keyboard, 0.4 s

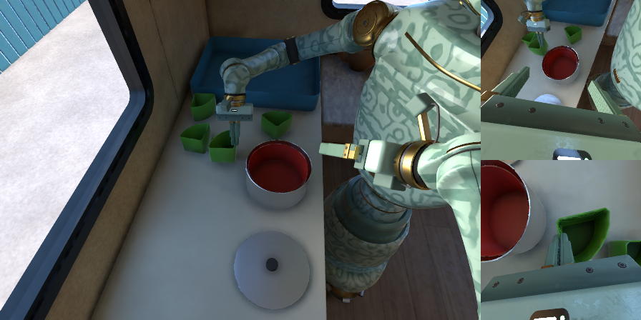R -39 650 562, -3 86 -50, -100 0 6, 2. L 200 401 307, -32 67 67, 92 38 7, 110. Base. Camera 756, -3 80 60, 100 3 0

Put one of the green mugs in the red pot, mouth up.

R> r3 x2
